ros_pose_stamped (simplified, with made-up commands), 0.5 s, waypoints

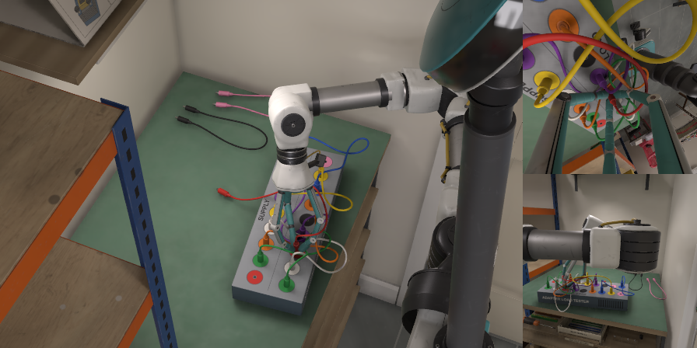R 382 -263 78, -21 38 -90, -56 71 43, 8, tips 0 -9 197, 8 9 198, -9 4 198. Base. Camera 89 587 1486, 24 -56 -79, -92 -39 -1
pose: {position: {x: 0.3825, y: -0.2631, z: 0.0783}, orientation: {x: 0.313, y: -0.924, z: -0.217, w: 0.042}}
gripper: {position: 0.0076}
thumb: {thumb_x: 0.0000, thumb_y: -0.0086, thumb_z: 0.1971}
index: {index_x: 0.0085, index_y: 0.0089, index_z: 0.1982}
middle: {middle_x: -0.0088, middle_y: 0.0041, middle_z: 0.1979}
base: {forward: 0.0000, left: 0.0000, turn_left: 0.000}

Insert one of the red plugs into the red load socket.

pose: {position: {x: 0.3799, y: -0.2608, z: 0.0868}, orientation: {x: 0.326, y: -0.943, z: -0.064, w: 0.013}}
gripper: {position: 0.0270}
thumb: {thumb_x: 0.0000, thumb_y: -0.0198, thumb_z: 0.1999}
index: {index_x: 0.0170, index_y: 0.0091, index_z: 0.1995}
middle: {middle_x: -0.0166, middle_y: 0.0095, middle_z: 0.1992}
base: {forward: -0.0001, left: -0.0003, turn_left: 0.000}
